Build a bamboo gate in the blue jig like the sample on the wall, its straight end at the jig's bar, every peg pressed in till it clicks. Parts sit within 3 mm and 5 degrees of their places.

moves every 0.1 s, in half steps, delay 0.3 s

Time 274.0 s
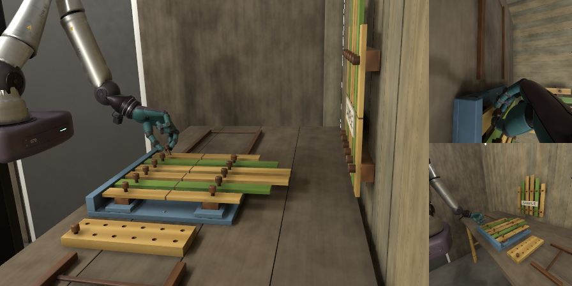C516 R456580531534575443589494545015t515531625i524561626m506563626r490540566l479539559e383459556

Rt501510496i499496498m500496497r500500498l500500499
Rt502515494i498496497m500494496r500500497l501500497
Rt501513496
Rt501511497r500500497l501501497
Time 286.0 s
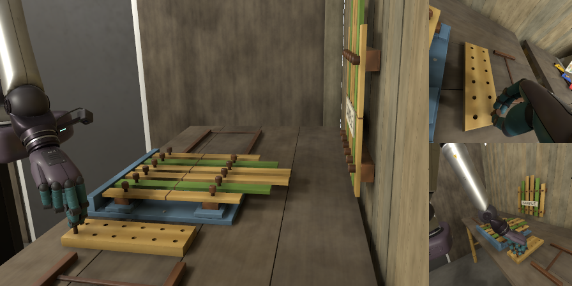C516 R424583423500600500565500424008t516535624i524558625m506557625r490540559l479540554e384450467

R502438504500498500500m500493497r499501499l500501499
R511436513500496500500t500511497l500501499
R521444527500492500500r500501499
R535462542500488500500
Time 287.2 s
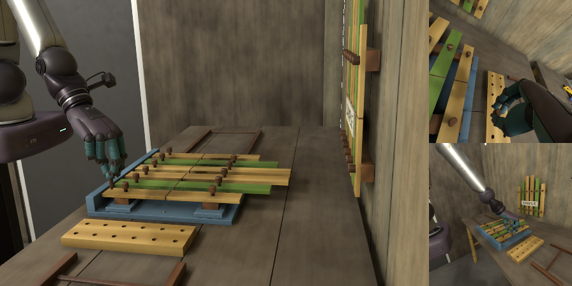C516 R439567440500600500577500436007t515535624i524557625m505557625r490543556l478542551e379442486

R594500606500470500500
R594498606500470498500
R592498605500470498500
R592498605500468498500
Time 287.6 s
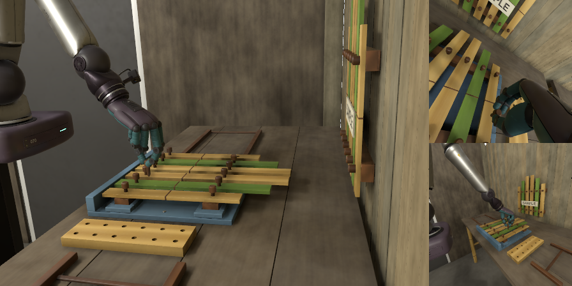C516 R455567457500600500587500451007t515535624i524557625m505557625r490543556l478542551e386443492

R592498605502468500500
R592498605502468500500
R594498606500468498500
R593498603500470498500
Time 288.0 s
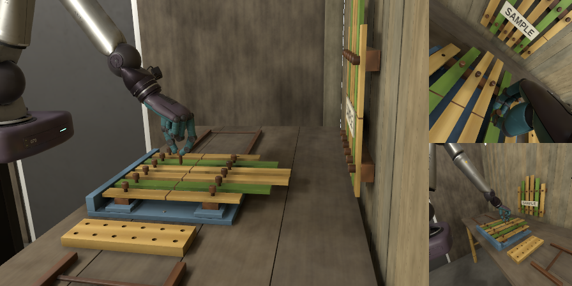C516 R471567475500600500594500467007t515535624i524557625m505557625r490543556l478542551e394445498

R593498603500470498500
R586498595500472498500
R576498587500474498500
R564498572502478498500t499511497
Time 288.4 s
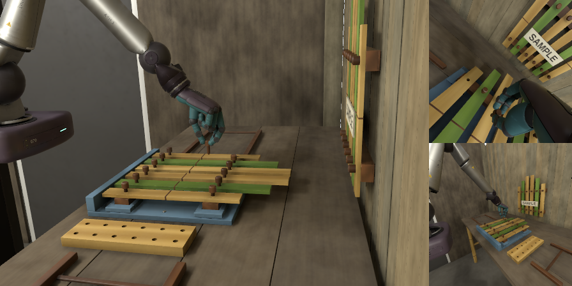C516 R490567495500600500599500487007t515535624i524557625m505557625r490543556l478542551e402449501

R552500558502482500500
R536508540500488500500
R523518525500492500500
R510524515
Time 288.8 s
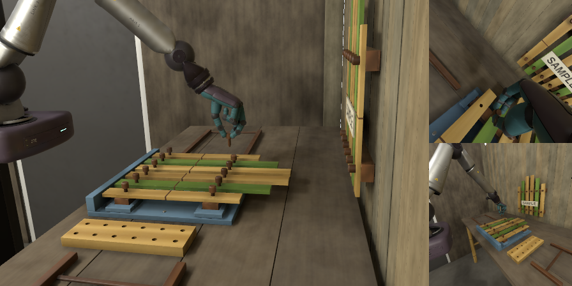C516 R503567509500600500600500502007t515535624i524557625m505557625r490543556l478542551e410454503

R504522504
R500514500
R498506498500500498500
hold
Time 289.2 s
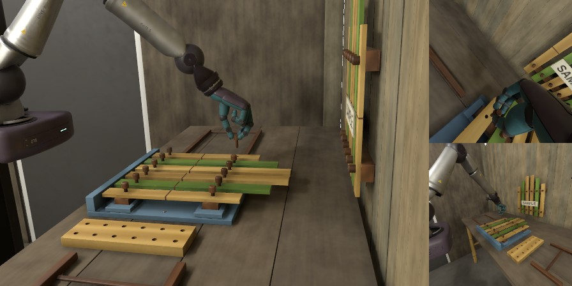C516 R507570514499600500600501507007t515535624i524557625m505557625r490543556l478542551e415458504

hold
hold
R498498500
R498500500
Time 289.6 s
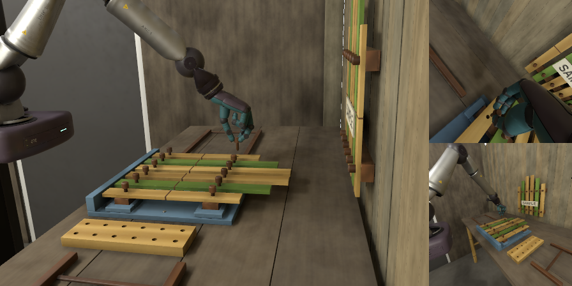C516 R507572514500600500600500507007t515535624i524557625m505557625r490543556l478542551e416459504

R498508500
R498516500
R498520500
R498520500
R498520498
R498520498
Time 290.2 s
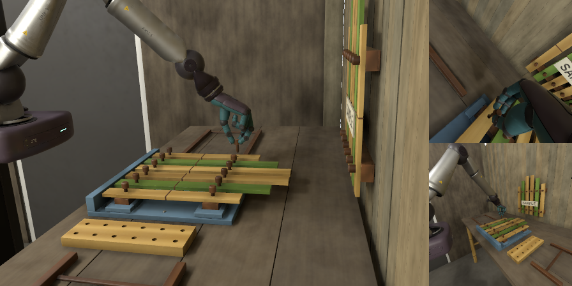C516 R507574514500600500600500507007t515535624i524557625m505557625r490543556l478542551e416459504

R498518498
R498516500
R498516500
R498518500502500502500
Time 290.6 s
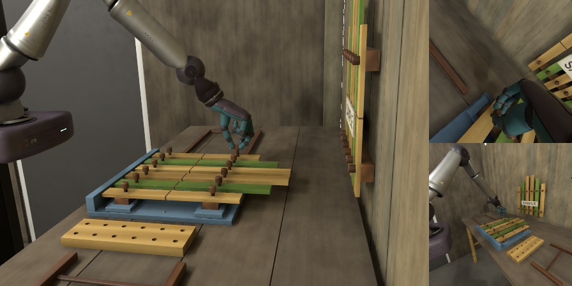C516 R507577514500600500600500507007t515535624i524557625m505557625r490543556l478542551e419461504

hold
hold
hold
Rt500509497i499498499m500494497
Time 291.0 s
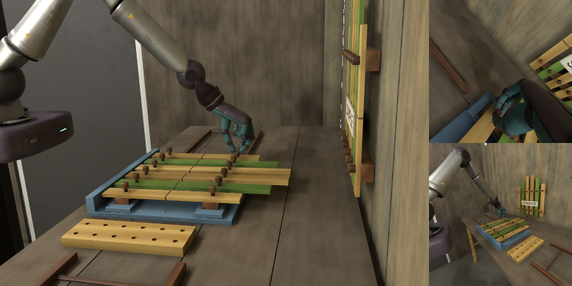C516 R507580514500600500600500507007t514535624i524557624m505557625r490543556l478542551e420462504

Rt500503499i500499500m500498499
Rt500499500i500501500m500501500
Rt500497500i500503500m500503500
R496502500t500495500i500505500m500505500
Rt501494500i500508501m500507500r500500503l501498503
Ri500505501m501507500r500499503l500499503
